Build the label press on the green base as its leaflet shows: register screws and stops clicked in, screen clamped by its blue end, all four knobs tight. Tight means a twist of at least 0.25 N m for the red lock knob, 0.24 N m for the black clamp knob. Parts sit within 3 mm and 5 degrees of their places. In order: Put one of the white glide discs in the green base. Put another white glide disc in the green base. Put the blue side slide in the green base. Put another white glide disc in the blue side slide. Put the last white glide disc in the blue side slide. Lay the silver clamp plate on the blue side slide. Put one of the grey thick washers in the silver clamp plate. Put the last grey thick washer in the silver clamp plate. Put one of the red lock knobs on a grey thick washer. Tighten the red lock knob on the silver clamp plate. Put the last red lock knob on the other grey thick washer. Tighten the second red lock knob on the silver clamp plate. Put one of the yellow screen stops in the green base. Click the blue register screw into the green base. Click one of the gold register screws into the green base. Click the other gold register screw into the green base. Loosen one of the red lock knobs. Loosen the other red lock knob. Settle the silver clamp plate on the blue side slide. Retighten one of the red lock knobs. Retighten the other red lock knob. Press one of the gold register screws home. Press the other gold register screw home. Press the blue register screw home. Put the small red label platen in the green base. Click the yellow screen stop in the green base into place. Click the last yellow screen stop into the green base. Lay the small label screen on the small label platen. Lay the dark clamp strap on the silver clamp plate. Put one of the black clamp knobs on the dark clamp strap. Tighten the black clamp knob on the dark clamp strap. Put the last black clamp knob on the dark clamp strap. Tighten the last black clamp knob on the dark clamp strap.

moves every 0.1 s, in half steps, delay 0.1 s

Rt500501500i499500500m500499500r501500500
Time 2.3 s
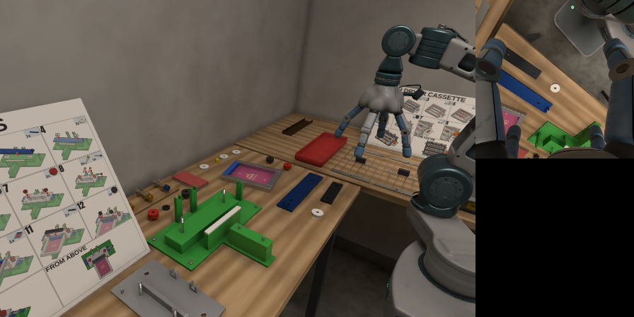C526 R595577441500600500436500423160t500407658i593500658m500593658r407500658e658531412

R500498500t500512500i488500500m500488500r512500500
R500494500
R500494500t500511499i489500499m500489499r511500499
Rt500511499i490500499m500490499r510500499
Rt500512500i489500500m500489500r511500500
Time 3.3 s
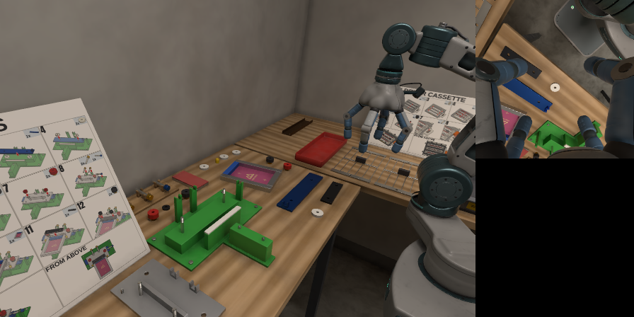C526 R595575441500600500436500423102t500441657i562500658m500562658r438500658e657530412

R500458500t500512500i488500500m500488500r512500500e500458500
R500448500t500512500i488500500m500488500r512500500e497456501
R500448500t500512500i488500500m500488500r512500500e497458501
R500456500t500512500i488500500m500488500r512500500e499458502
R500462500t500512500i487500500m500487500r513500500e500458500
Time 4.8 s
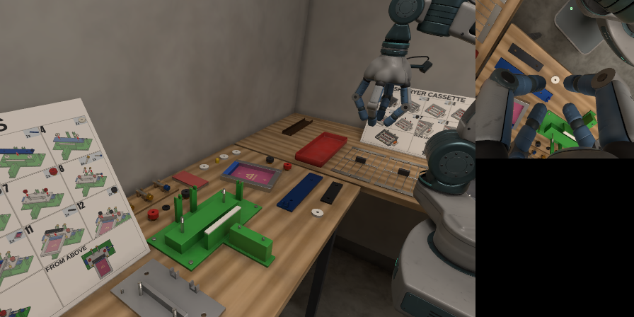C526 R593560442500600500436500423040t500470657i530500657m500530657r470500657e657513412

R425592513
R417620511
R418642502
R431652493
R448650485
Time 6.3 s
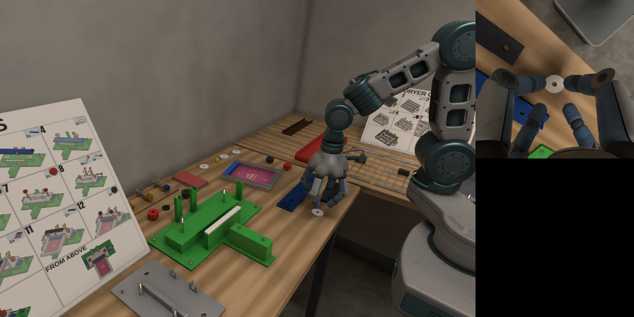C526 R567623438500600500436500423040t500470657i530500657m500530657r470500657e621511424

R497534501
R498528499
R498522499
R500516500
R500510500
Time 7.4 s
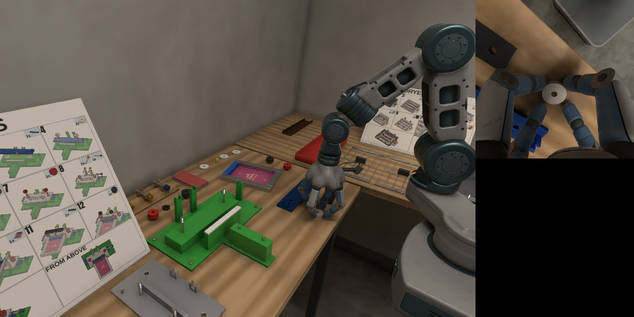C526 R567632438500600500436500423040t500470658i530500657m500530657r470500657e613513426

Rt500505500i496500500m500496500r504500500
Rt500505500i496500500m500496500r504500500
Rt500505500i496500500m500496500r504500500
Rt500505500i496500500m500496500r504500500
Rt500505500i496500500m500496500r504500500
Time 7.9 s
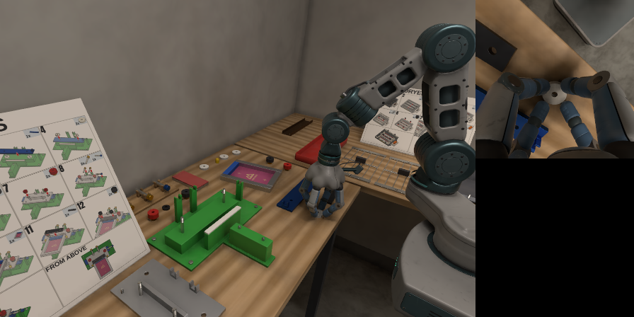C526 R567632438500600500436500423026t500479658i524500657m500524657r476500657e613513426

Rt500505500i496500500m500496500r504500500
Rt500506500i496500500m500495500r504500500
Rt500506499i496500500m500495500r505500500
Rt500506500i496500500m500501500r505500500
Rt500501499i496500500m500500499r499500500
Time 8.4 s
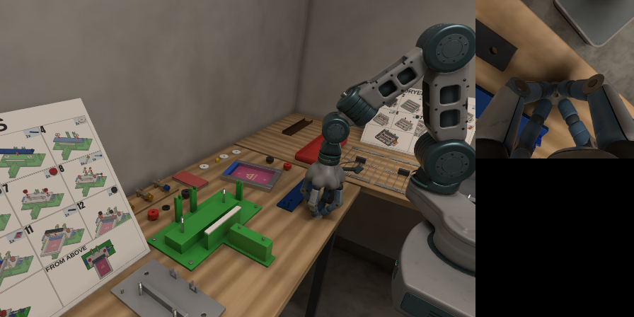C526 R567631438500600500436500423016t500485658i518500657m500520658r482500657e613513426

Rt500503499i499500500m500497499r502500499
Rt500505497i494500497m500490497r508500497
Rt500509496i489500494m500485494r513500494
Rt500512493i485500491m500481491r517500491
Rt500512494
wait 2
R487486499
R469468499
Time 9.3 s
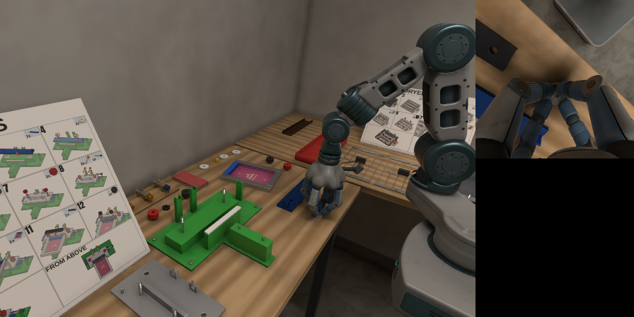C526 R566631438500600500436500423016t500486658i517500657m500521658r482500658e613513426

R439458499
R410456496
R388458497
R381458497500502500500
R377458495
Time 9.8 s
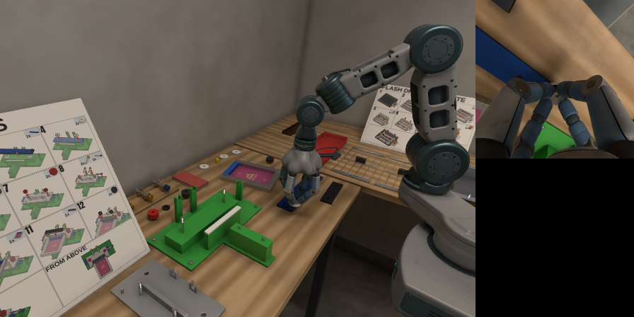C526 R545620437500600500436500423016t500486658i517500657m500521658r482500658e605513425

R375460495500502500500
R375462495500502500500
R376464496
R383466496502502501500
R393468495
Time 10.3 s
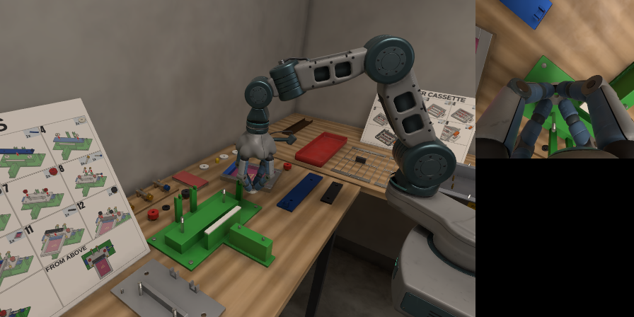C526 R512609436501600499435500424016t500486658i517500657m500521658r482500658e581520424

R414476497
R439484499
R468490501
R490496501
hold
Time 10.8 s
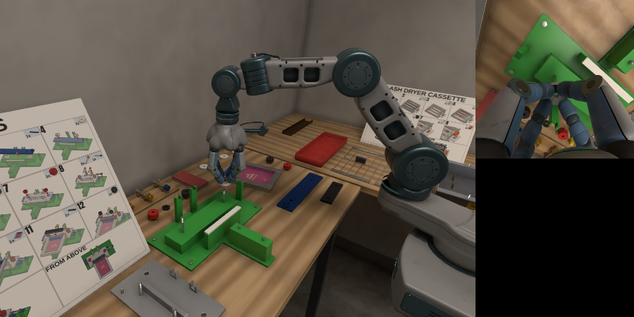C526 R495604435501600500434500425016t500486658i517500657m500521658r482500658e565528421

hold
R500508500
R499516502
R499520502
R499516502
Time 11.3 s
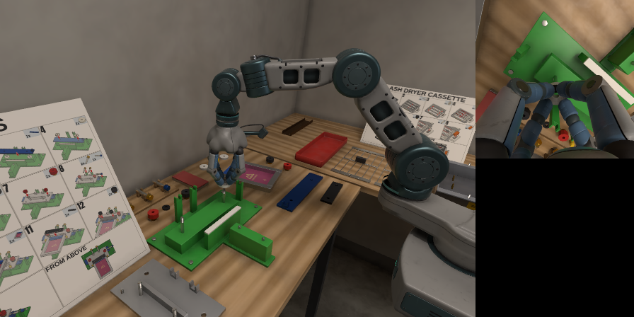C526 R495606435500600500434500425016t500486658i517500657m500521658r482500658e565528421

R502512501
R502508501
hold
hold
R500500500
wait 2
R500504500
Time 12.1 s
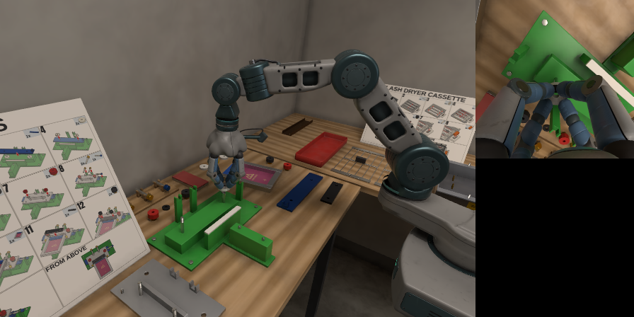C526 R495609435500600500434500425016t500486658i517500657m500521658r482500658e564529422

R500506500
R500508500
R500508500
R500508500
R500506500
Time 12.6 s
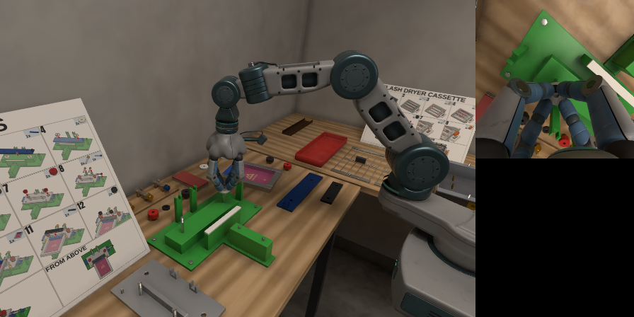C526 R495611435500600500434500425016t500486658i517500657m500521658r482500658e564529422

R502504501
hold
R500500500
hold
R500502500
R500514500
R500530500
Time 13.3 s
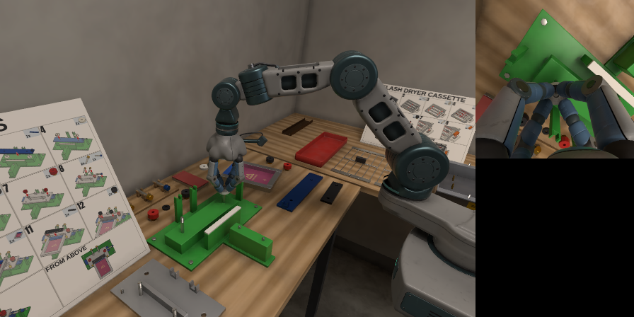C526 R495612435500600500434500425016t500486658i517500657m500521658r482500658e564529422

R500534500
R502530501
R502526501
R500524500e500512504
hold
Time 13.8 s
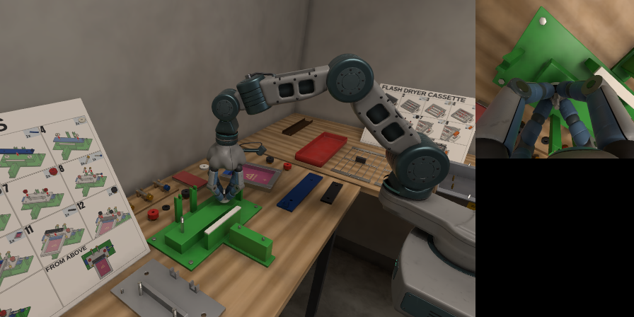C526 R495619436500600500434500425016t500486658i517500657m500521658r482500658e562531422

R500504500
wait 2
Ri485500492
Rt500506496i490500495m500487494r511500494
Rt500496498i501500498m500497497r501500497
Rt500489499i508500500m500504499r493500499
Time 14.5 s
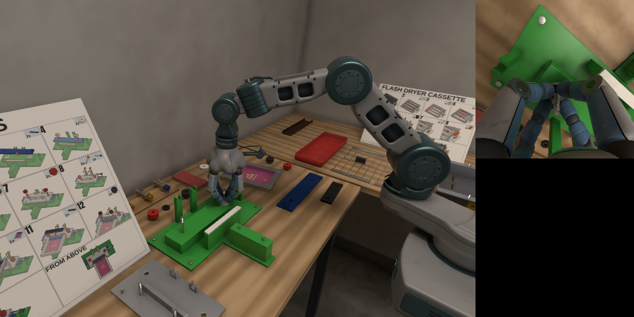C526 R495621436500600500434500425016t500486658i517500657m500521658r482500658e562533423

Rt500488500i509500500m500505499r492500500
Rt500492501m500506500
Ri503500501r497500501
Rm500501500
hold
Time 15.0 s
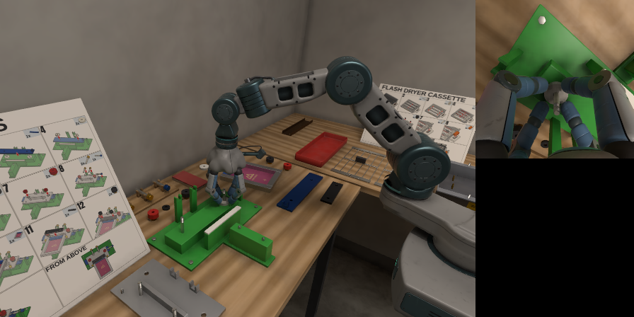C526 R495621436500600500434500425033t500474657i526500657m500526657r474500657e562533423

hold
R500496500
R500482500
R502462501500502500500
R505442510500508500500
R509430527500514500500
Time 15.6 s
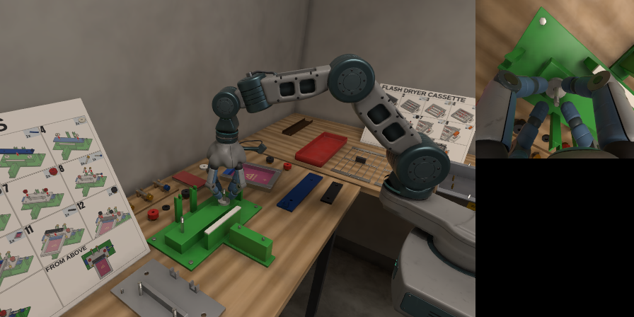C526 R495616436500600500433500425033t500474657i526500658m500526657r474500658e563531422

R517434554500524500500
R526444578500534500500t500496500i504500500m500504500r496500500
R532464597498538499500
R534480603498538499500
R532496597500532500500
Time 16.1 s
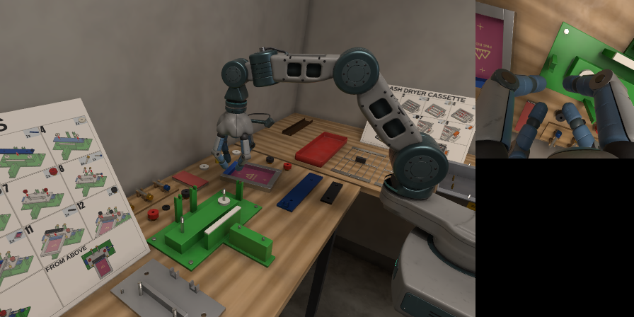C526 R501602454500600500416500446039t500471657i529500658m500529657r471500658e568528428

R528504582501524498500
R519516555501512498500
R508524532500504500500
R503518514
R502506504
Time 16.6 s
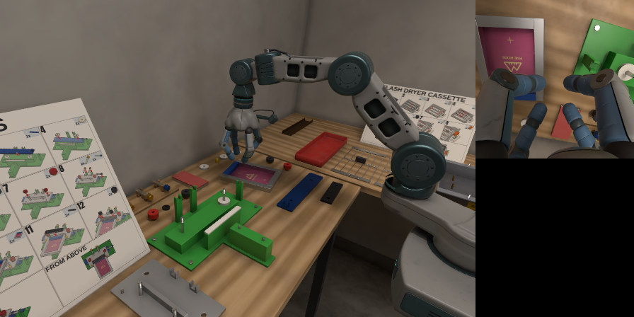C526 R506605471500600499409500459040t500470657i530500658m500530657r471500658e569531437

hold
hold
B499500500
B492500501
B480500504
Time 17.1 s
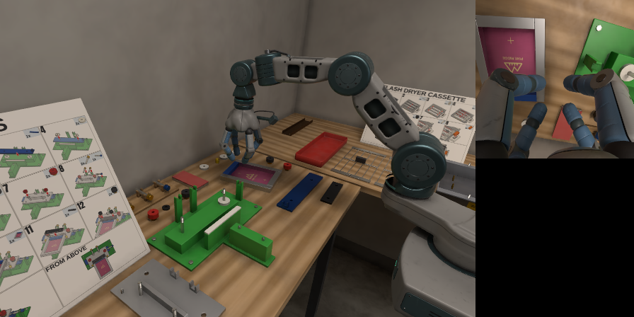C526 R507605470500600500409500459040t500470657i530500658m500530657r471500658e570531437

B466500507
R502496497502500501500 B454500509
B446499511
B442499512
R501500498 B443499510
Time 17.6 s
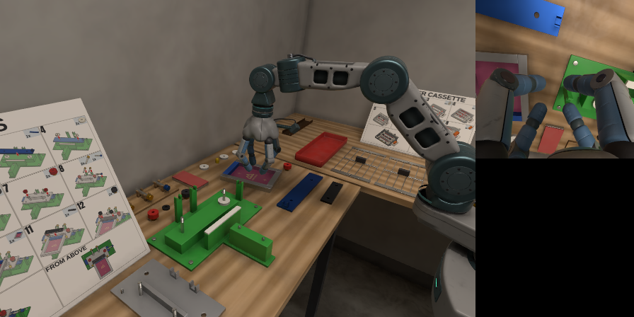C526 R521605451500600500410500456040t500470657i530500658m500530657r470500658e583531422

B447500508
B455500508
B466500507
B480500505
B495500502
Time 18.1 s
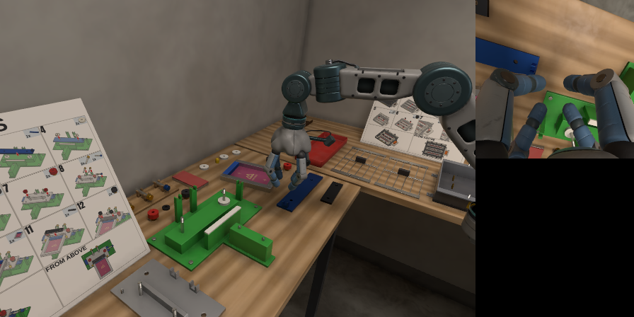C526 R538605432500600500411500454040t500470657i530500658m500530657r471500658e602531404

B509500505
B522500513
B535501521
R496502500 B545501528
B553501532
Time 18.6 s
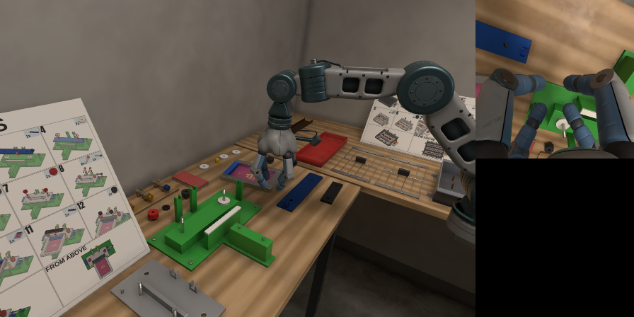C526 R525605431500600500414500449040t500470657i530500658m500530657r471500658e594531405

B559502536
B562502538
B562502537
B559502534
B553502532
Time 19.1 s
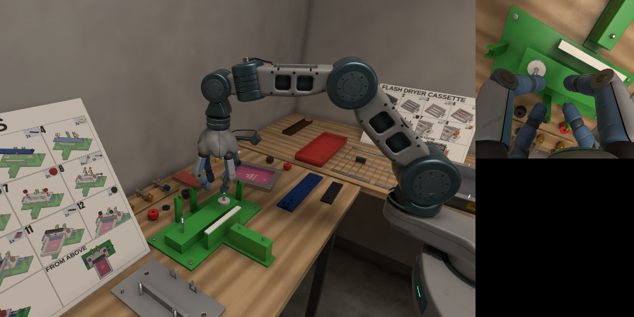C526 R486605426500600500422500438040t500470657i530500658m500530657r471500658e559531409

B544501526
B533501519
R503498502 B521500512
B510500503
B507500489
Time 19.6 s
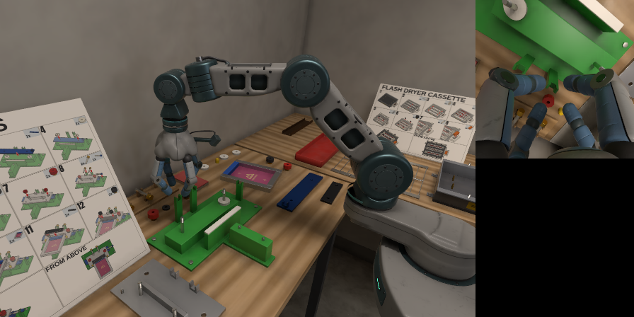C526 R464605420500600500427500432040t500470657i530500658m500530657r471500658e535531409

B513500472
R500502504 B522499455
B528499443
R501500506 B530498441
B528499446
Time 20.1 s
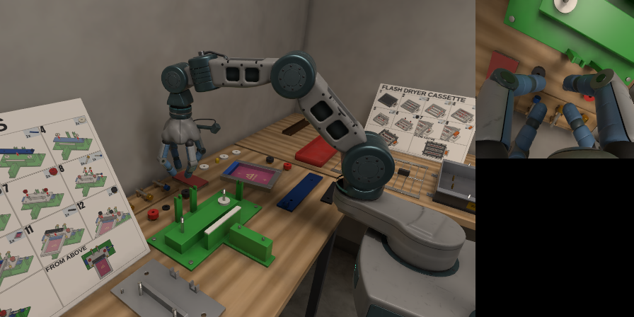C526 R464605449500600500418500443040t500470657i530500658m500530657r471500658e532531424

B522499459
R500498496 B513500476
hold
R500498493
hold
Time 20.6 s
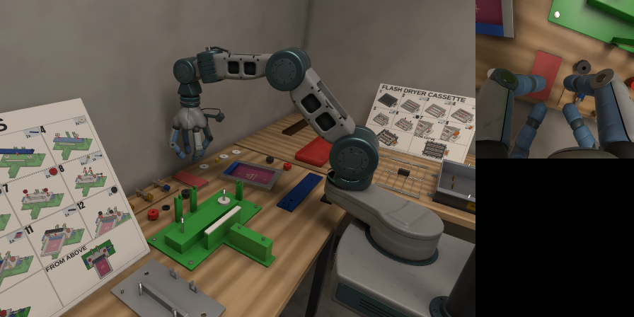C526 R466605469500600500412500453040t500470657i530500658m500530657r470500658e532531441

hold
hold
hold
R504508517
R508518536500502500500
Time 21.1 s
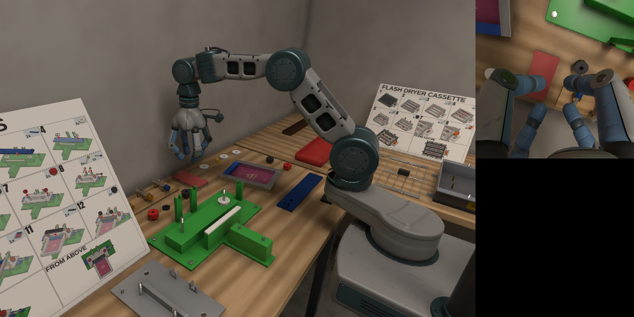C526 R466605468500600500412500452040t500470657i530500658m500530657r470500658e531531440

R514530559501510503500
R517538573504518505500
R520544587506528509500
R523548593505534510500
R522546591505534510500
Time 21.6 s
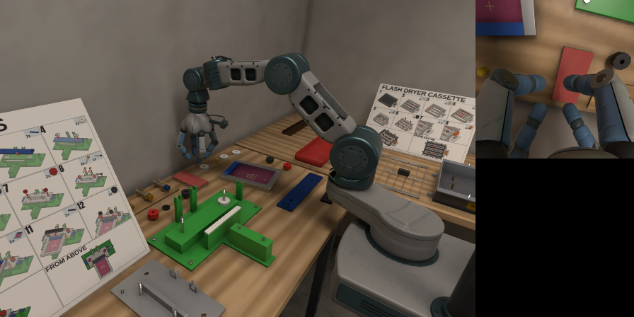C526 R470615487496600503406497467040t500470657i530500658m500530657r470500658e532535447

R519540581503528509500
R515530562503516507500
R511522545
R504512524
R500504507
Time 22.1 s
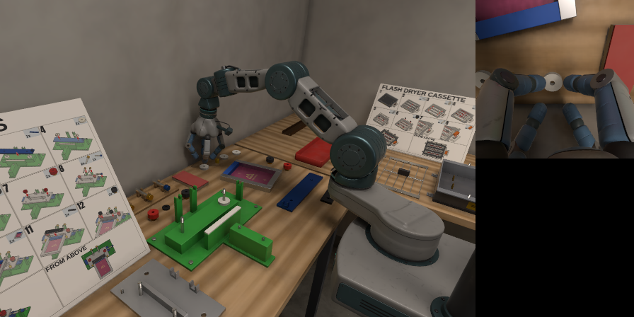C526 R474623505491599506402492483041t500470657i530500658m500530657r470500658e535541457

hold
hold
R500514500
R500528500
R501532498
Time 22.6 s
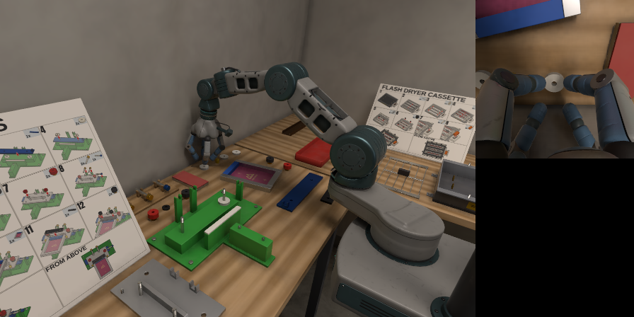C526 R473626505491599506402492483040t500470657i530500658m500530657r470500658e534542458

R500526500
R500520500
R500516500
R500512500
R500506500
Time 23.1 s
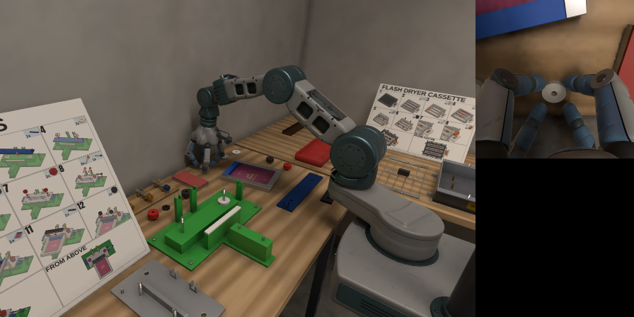C526 R473632505491599506402492483040t500470657i530500658m500530657r470500658e533544459

R500502500
hold
Rt500505500i494500499m500496500r506500499
hold
Rt500505500m500496500r505500500
Rt500505500i496500500m500496500r504500500
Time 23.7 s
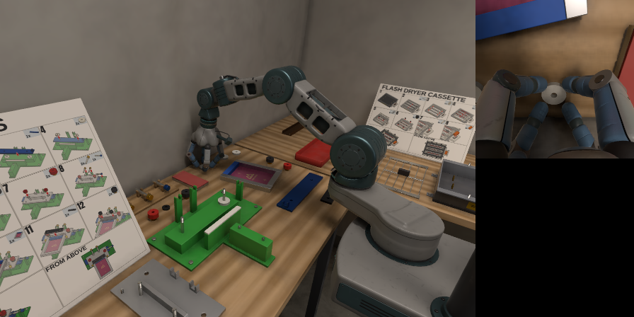C526 R473632505491599506402492483034t500474657i526500657m500527657r474500657e533545459

Rt500505500i496500500m500496500r504500500
Rt500505500m500496500r505500500
Rt500505500i496500500m500496500r504500500
Rt500503500i496500500m500496500r504500500
Rt500499500i501500500m500496500r505500500
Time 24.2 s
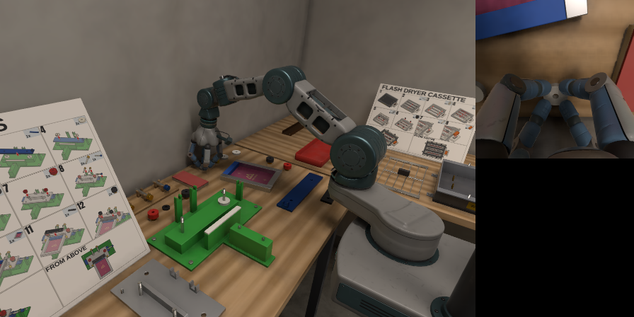C526 R473632505491599506402492483022t500481658i521500657m500522657r480500657e533544459

Rm500496500
Rt500503499i497500499m500498499r502500499
Rt500508497i490500496m500492496r507500496
Rt500509496i488500495m500490494r509500494
Rt500507497i489500495m500489494r511500494
